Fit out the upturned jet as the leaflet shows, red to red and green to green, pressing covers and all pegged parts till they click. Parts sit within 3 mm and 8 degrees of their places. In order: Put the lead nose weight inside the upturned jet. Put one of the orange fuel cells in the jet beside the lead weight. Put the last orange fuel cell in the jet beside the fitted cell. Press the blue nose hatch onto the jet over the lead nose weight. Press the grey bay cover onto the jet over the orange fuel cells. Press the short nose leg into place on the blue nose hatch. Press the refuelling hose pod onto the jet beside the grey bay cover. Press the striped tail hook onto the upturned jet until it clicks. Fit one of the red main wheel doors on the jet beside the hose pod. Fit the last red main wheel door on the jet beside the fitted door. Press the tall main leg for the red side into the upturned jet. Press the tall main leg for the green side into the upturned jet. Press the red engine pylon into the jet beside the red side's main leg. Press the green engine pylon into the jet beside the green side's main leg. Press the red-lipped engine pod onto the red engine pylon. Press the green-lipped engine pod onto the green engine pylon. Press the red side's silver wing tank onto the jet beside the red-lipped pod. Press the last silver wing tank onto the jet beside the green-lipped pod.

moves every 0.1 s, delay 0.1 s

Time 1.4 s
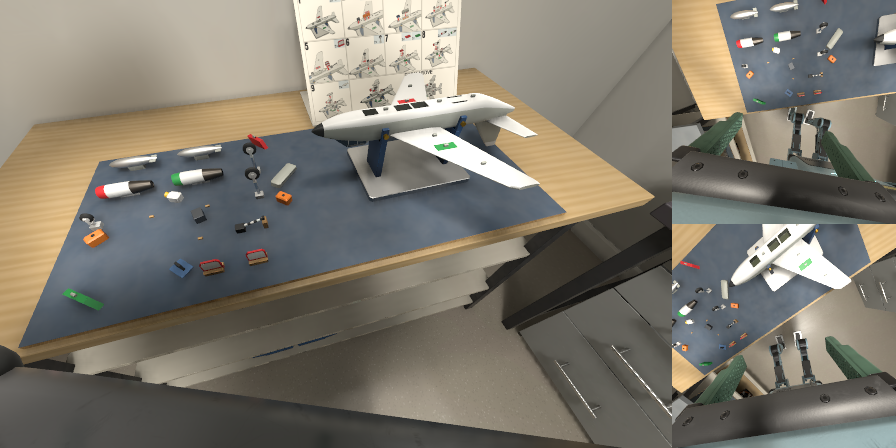C553 R521510310500600501599500488110e577489269 L433510302499600500599501489110e385483250 E506553

hold
E508490
E527467
E548442
E559430
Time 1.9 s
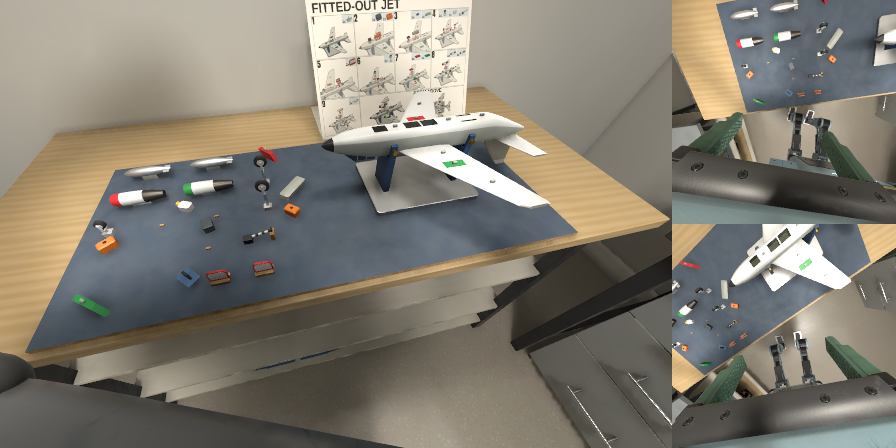C549 R526512308501600501598500482110e579490263 L438512306499600500598501482110e386485256 E510549

E551440
hold
hold
hold
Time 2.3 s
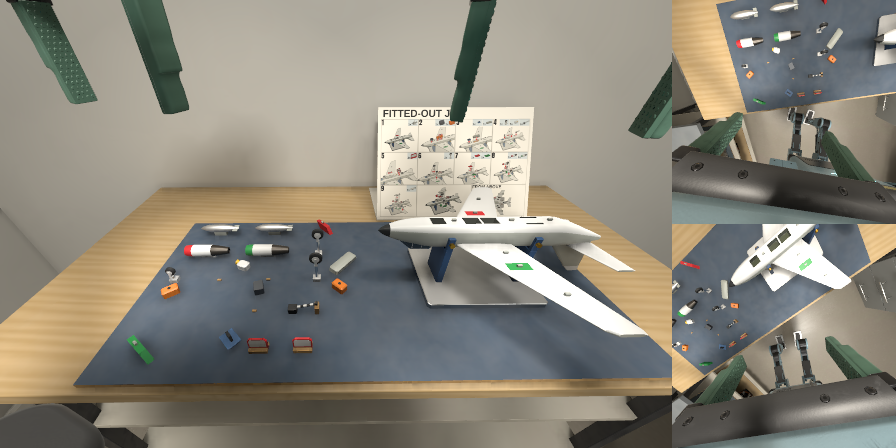C536 R541517300501600500592500462110e584495245 L454517316499600500593501463110e394490278 E521535

hold
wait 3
R500498500 L500498500
R500492499e502504508 L500492499e500493498
R499484499e501498508 L500485499e500485497
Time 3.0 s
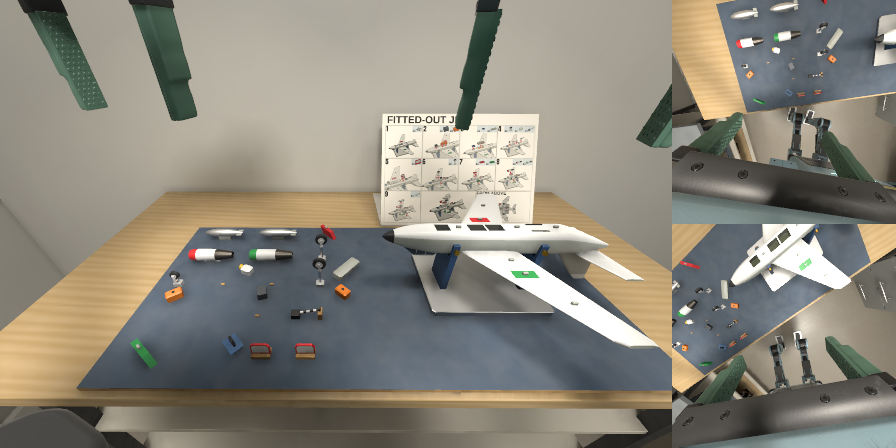C535 R542517300501600500592500461110e584495244 L455517316499600500592501462110e394490278 E522534

R500479499e498485502 L500478499501500500500e501480496
R500474499e494478498 L499474499e503478496
R500476500e495479497 L499477499e502479497
R500479500501500500500e497480497 L500480500e502479498
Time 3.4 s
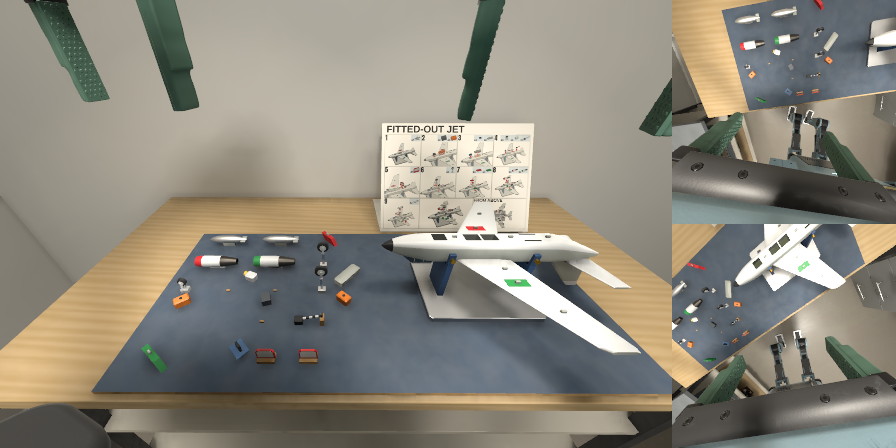C535 R542515301501600501592500461110e583498248 L456515317500600501592501462110e396489279 E522534

R500481501e497480497 L501480501e502479498
R500481500e497480498 L500480501e501480498
R500481500e496481498 L500481500e501480498
R500483501e497482499 L500483501e501480498
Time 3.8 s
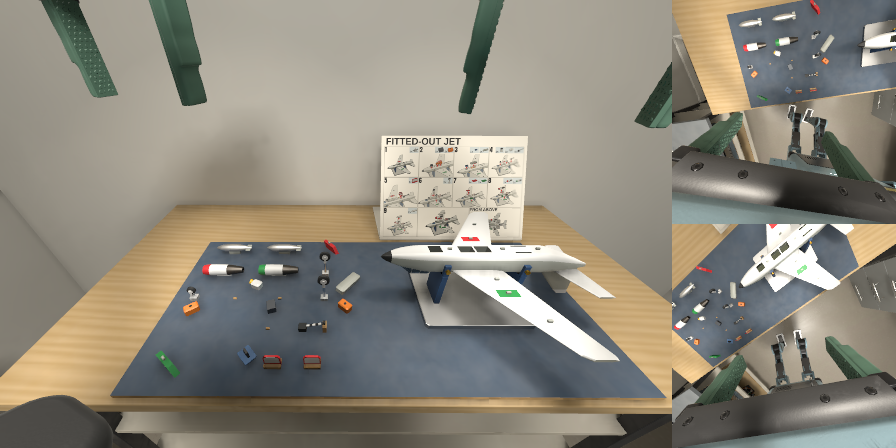C535 R543514303501600501592500461110e583498249 L457514320500600501592501462110e397489280 E522534

R500489501499500500500e500484499 L501488501e499481499
R501497502e502491500 L501496502499500500500e499489501
hold
hold
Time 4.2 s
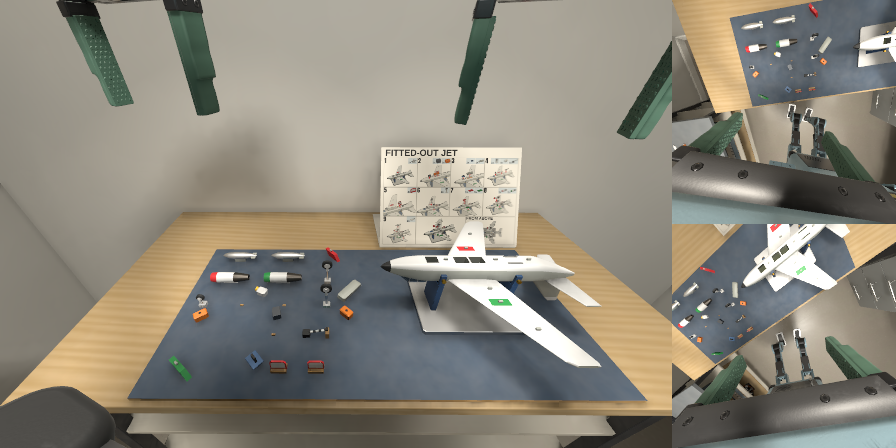C535 R544518306500600501592500461110e583499251 L458518322500600501592501462110e398490282 E522534

hold
hold
hold
L500500500 B501498501
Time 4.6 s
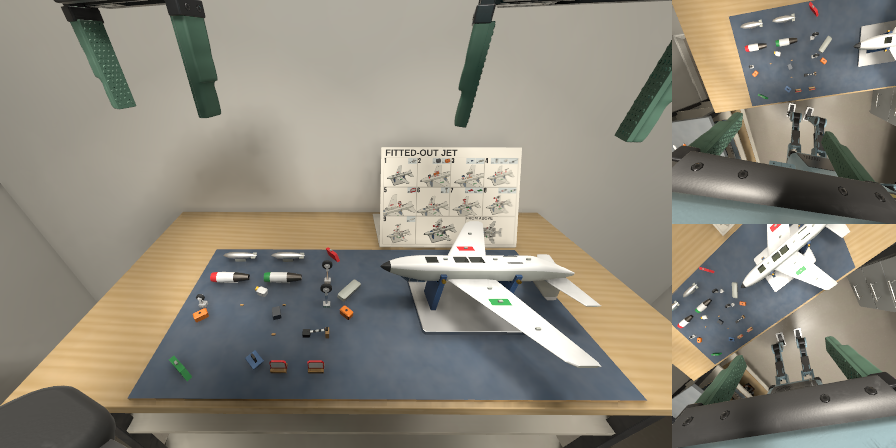C535 R544518306501600500592500461110e583499251 L458518322500600500592500462110e398490282 E522534

B503494503
B505489505
B507485507
B508482509
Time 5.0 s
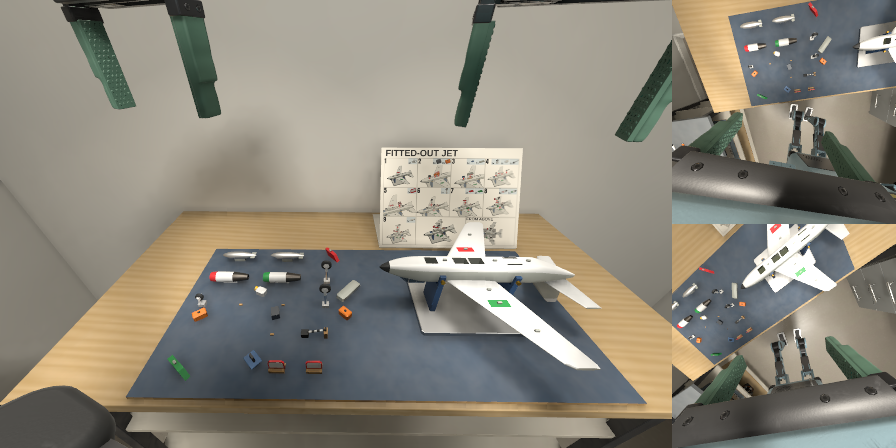C535 R544518306501600500592499461110e584499250 L458518322500600500592500462110e399490282 E522534

B510478511
B512475513
B514472514
B515469515
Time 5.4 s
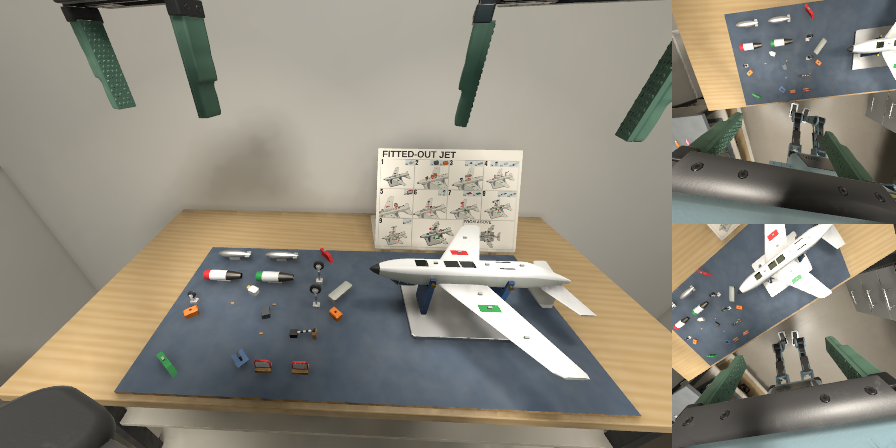C535 R544518306501600500592500461110e584499251 L458518322500600500592500462110e399490282 E522534

B515467516
B516465517
B517464518
B518464518
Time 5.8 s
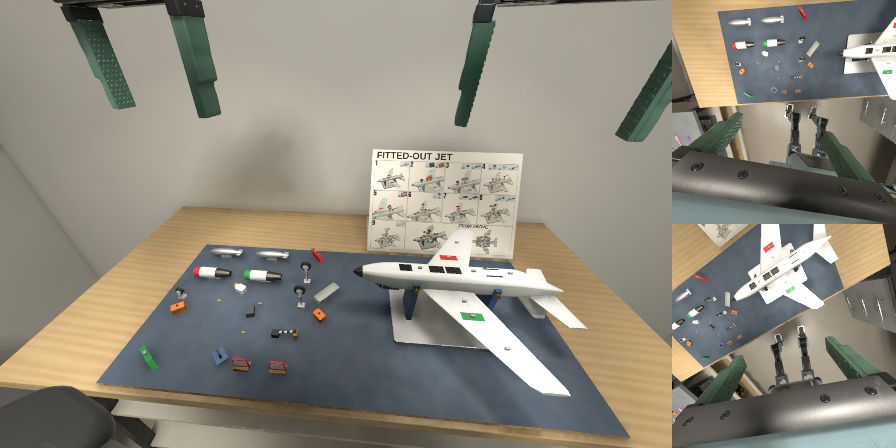C535 R544518306501600500592500461110e583499251 L458518322500600500592500462110e398490282 E522534

B518463519
B517463518
B516464518
B516466517
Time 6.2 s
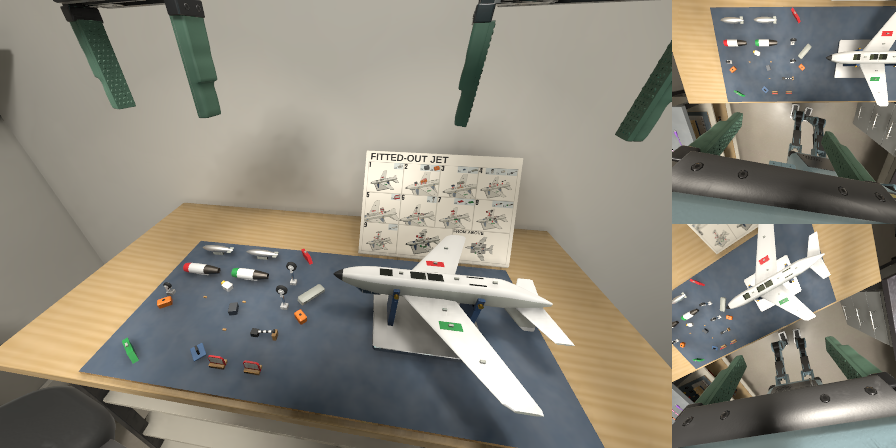C535 R544518306501600500592500461110e583499250 L458518322500600500592500462110e398490282 E522534

B516468516
B515470515
B513472514
B512475513
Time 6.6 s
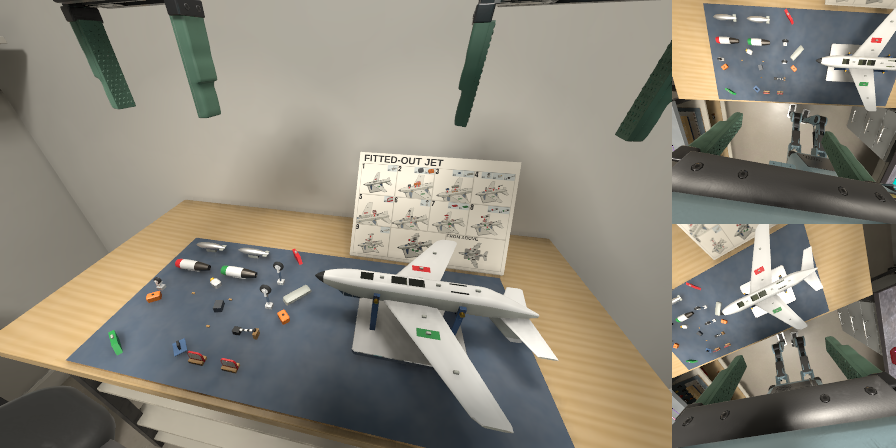C535 R544518306501600500592500461110e583499250 L458518322500600500592500462110e398490282 E522534

B510478511
B508482509
B506486507
B505490505
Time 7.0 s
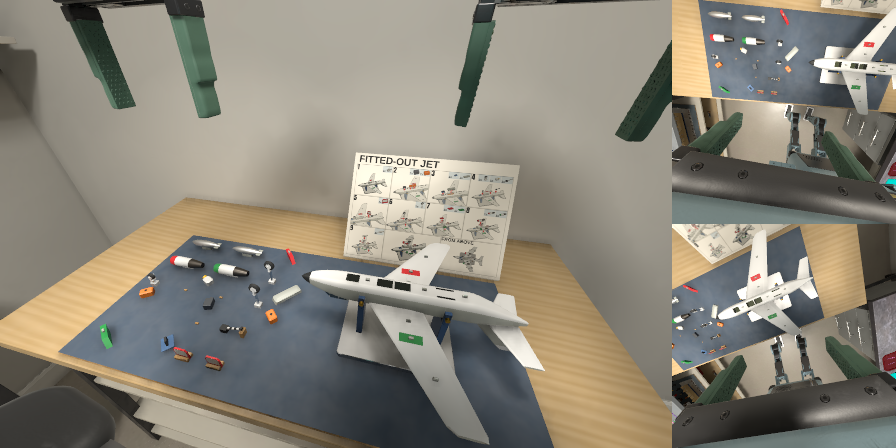C535 R544518306500600500592500461110e583499251 L458518322499600500592501462110e398490282 E522534

B503494503
hold
hold
hold
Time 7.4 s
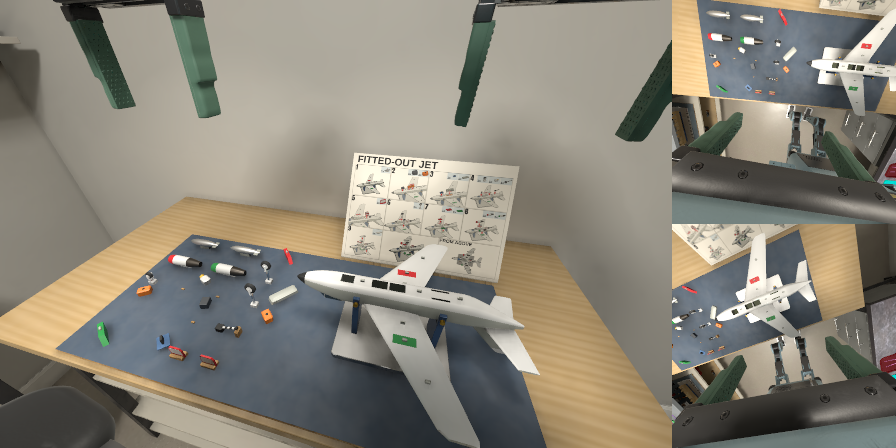C535 R544518306500600500592500461110e583499250 L458518322499600500592501462110e398490282 E522534

E506510
E517530
E526547
E527547
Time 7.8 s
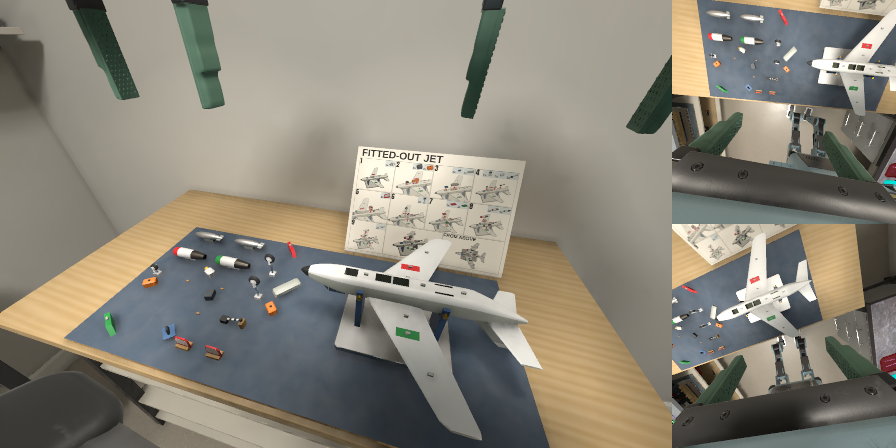C537 R546517305501600500591500459110e584498249 L460517324500600500591500460110e399489285 E523537

hold
hold
hold
hold
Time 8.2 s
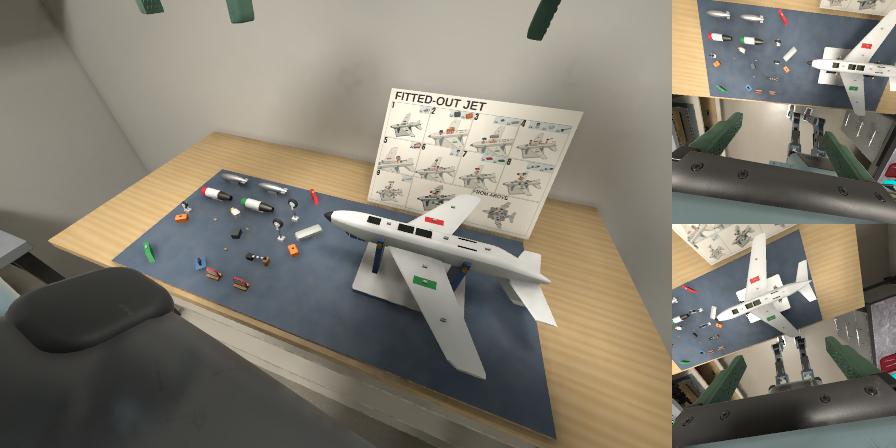C546 R553514302501600500587500451110e585495242 L468514328500600500588500452110e405486294 E528546

hold
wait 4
L500500499500499498500
L500499499499498496500
L500499498498498495500e494500496
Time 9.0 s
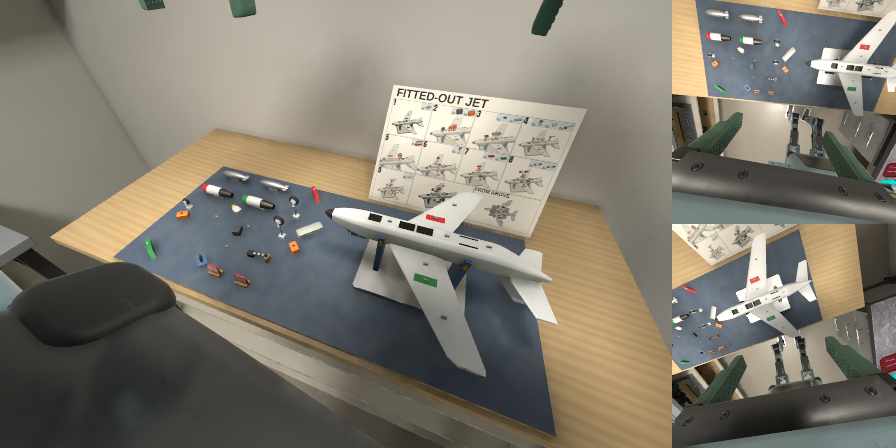C547 R553513302501600500587500451110e585495242 L469513328502600500588499452110e404486294 E529546

L500498498498497494500
L501497497498496492500e490501493
L501497497498496490500e488502491
L501496496497495488500e487503491
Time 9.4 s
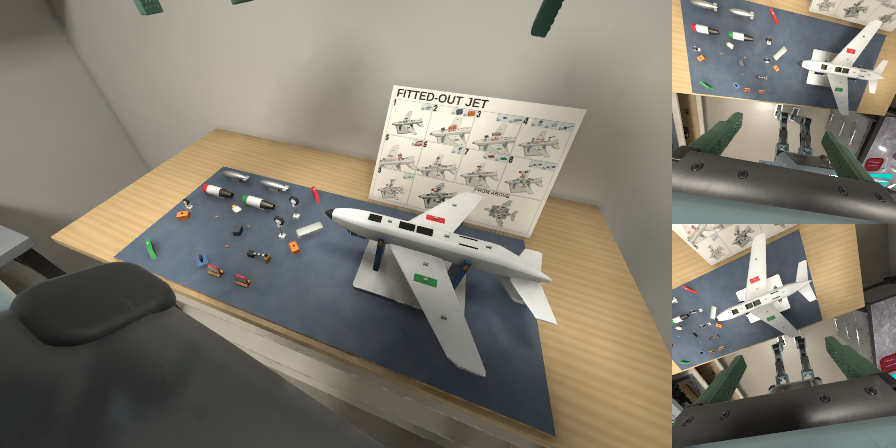C547 R553514302501600500587500451110e585495242 L469513326513599497589487457110e401487292 E529546

L502494496496494487500e485505491
L502493496496493485500e484506491
L503491496495492484500e482507490
L503488496494492482500e482508490
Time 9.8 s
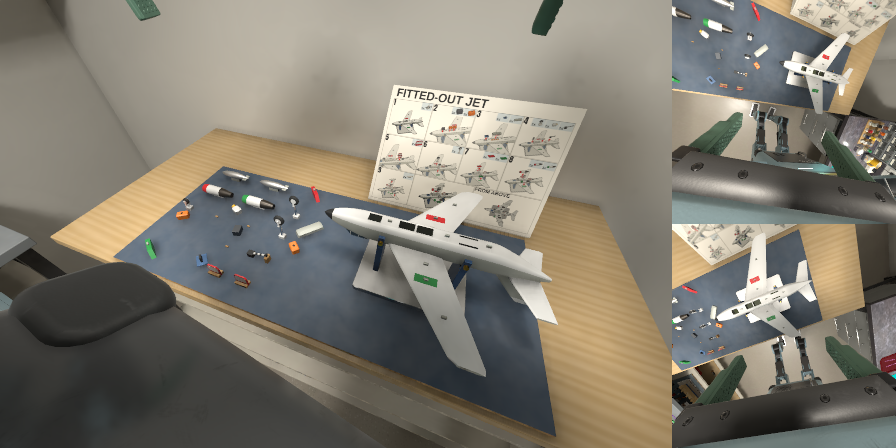C547 R553513302501600500587500451110e585495242 L470510325534594494588466467110e394488288 E529546

L503486496493492480500e480510489
L502483497492491478500e479513489
L501480498491490477500e479514489
L501477499489490476500e479516490
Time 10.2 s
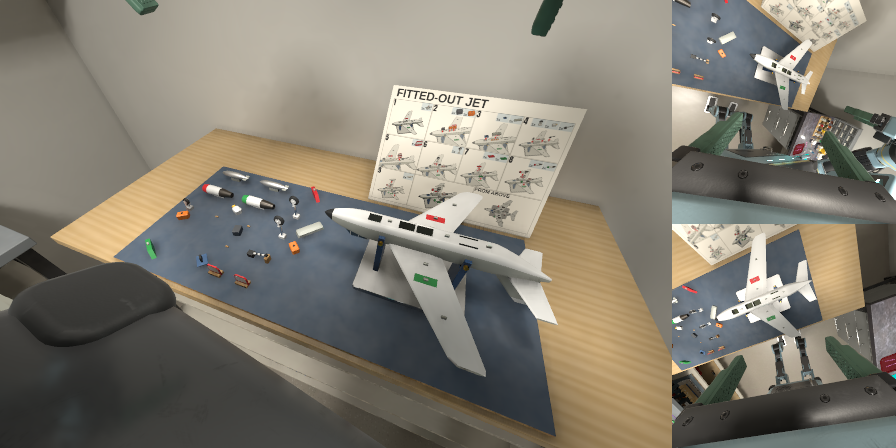C547 R553514302501600500587500451110e585495242 L471503323562578490576437484110e386493284 E529546

L499473500488490475500e480518490
L497471502487490473500e480520491
L494468505485490472500e480523492
L490466508483490471500e481524494
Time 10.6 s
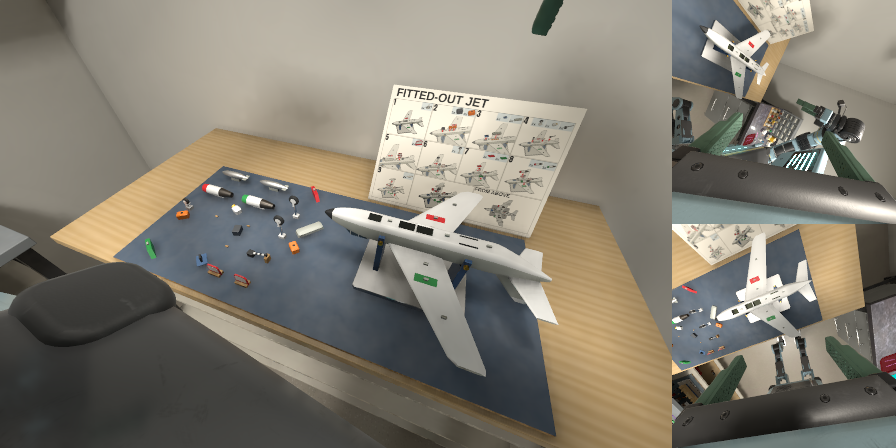C547 R553513302501600500587500451110e585495242 L471491323589545490546412510110e377500279 E529546

L486466510481491470500e482526495
L483466513480492470500e484527497
L480467517478493470500e486528500
L477470520475494471500e488529503
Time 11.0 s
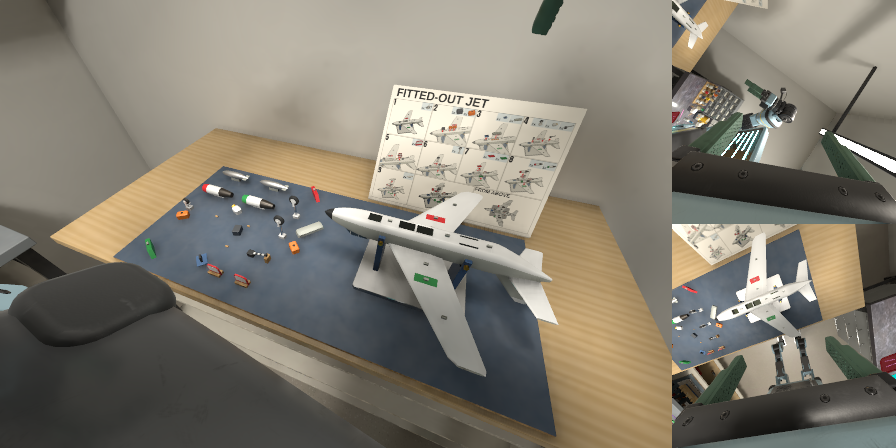C547 R553513302501600500587500451110e585495242 L464475329600499496501409541110e369512277 E529546

L475475524473496471500e490530505
L476481528472498471500e492531507
L477487532470499473500
L481494534468501475500
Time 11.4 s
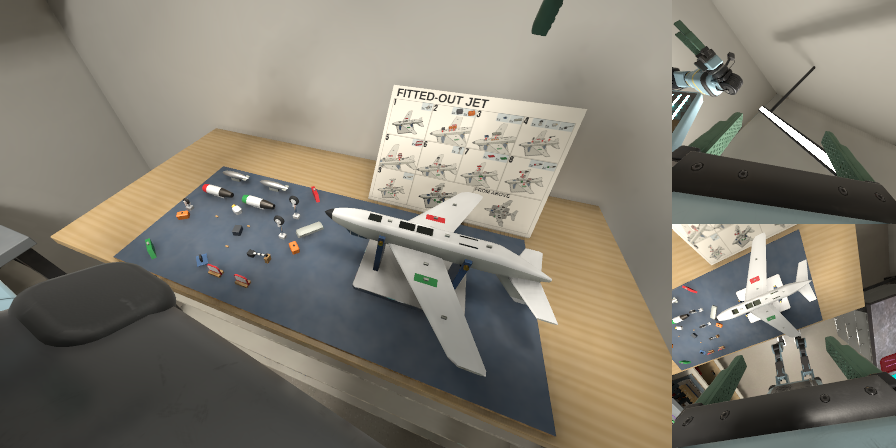C547 R553513302501600500587500451110e585495242 L454465340590458511464443574110e364525279 E529546

L486502535467504477500
L494510536466506479500
L503516536465507481500e506524521
L513522533465509485500e508521522
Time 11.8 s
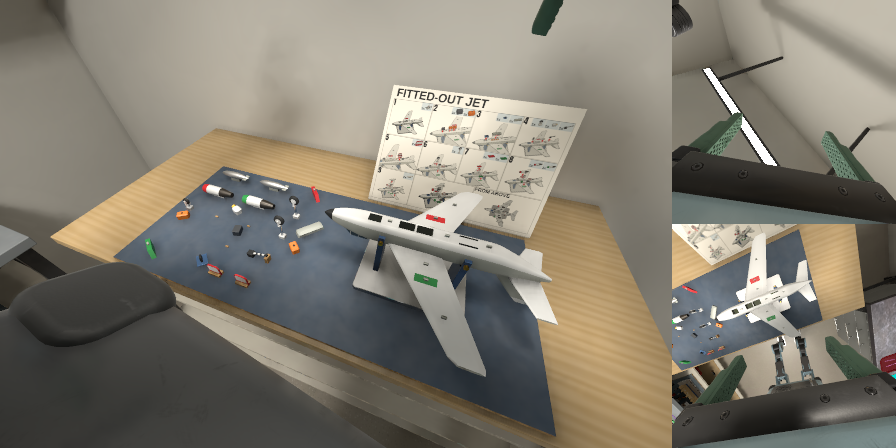C547 R553513302501600500587500451110e585495242 L449467356574442534459501591110e364535285 E529546

L522528530464510488500e509514521
L529534527463509492500e511511520
L534540523463508497500e512509521
Re499499500 L533545520466506502500e511505518
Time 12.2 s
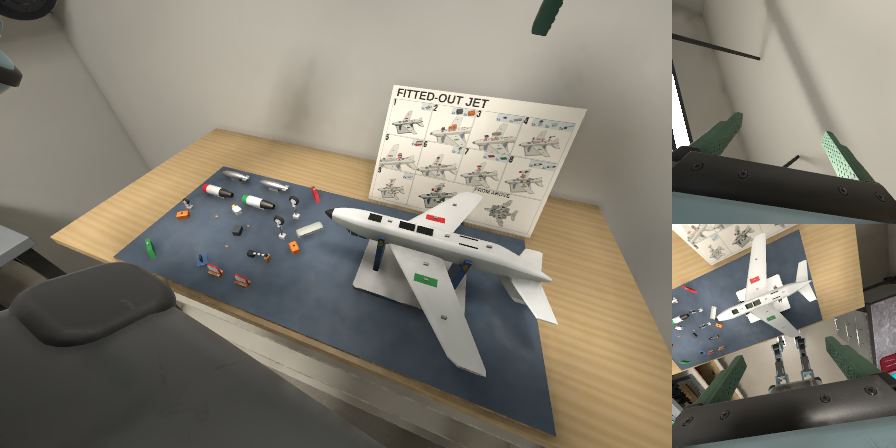C547 R553513302501600500587500451110e585495242 L460481369572456553476556579110e369543294 E529546

L528550517469503507500e510501514
L523555515469500511500e509499513
Re500499500 L513553513474497513500e507497509
L502551512478495515500e506498506
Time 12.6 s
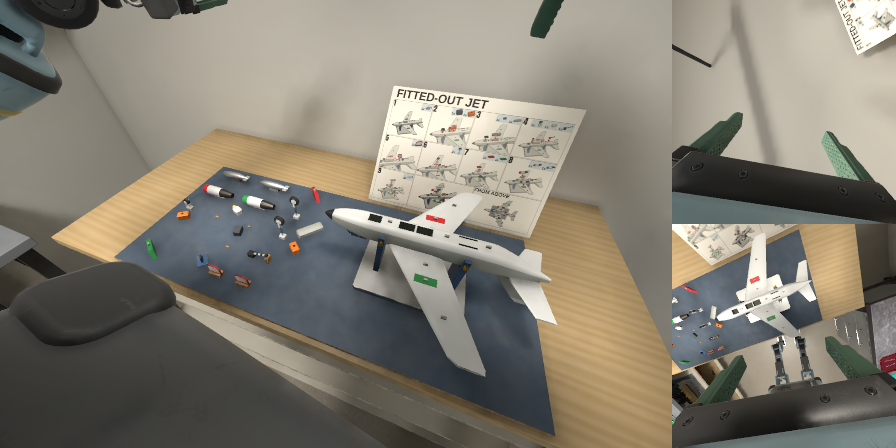C547 R553514302501600500587500451110e585495242 L472503376576492564469583547110e373545301 E529546

L494549510480494517500e505499505
Re499499500 L489549508481493518500e503497504
L485547505482494518500e504497503
L482545502483495518500e504498503
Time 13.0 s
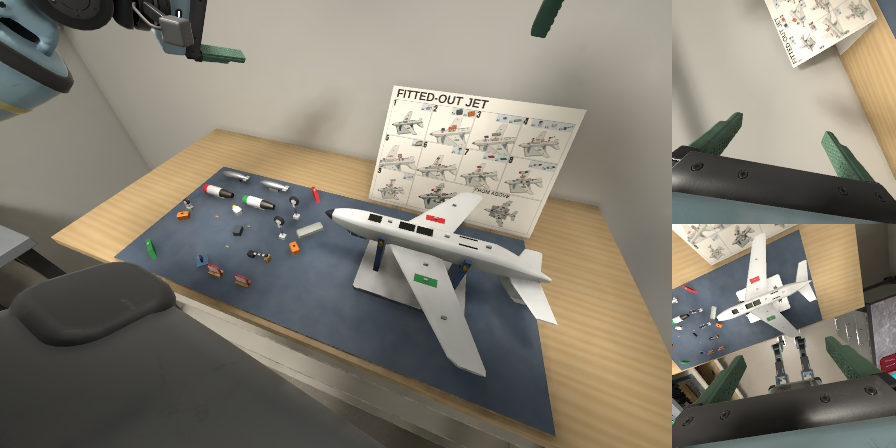C547 R553514302501600500587500451110e585495242 L468525380567531568445581517110e375543303 E529546

L481543499484495518500e504498503
L481541496485497519500e504497503
L481540493485499519500e504496504
Re500503501 L482537490485501519500e504495504
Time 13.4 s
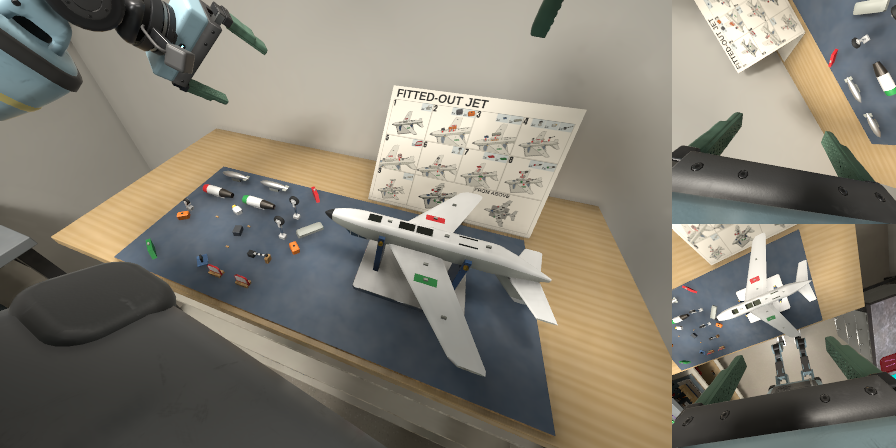C547 R553514302501600500587500451110e585495242 L460544379549563560423564496110e376543304 E529546

L483536487484503518500e505495505
L483531485485504518500e506496505
L485528483485506517500e506496506
L487525483486508516500e507495506
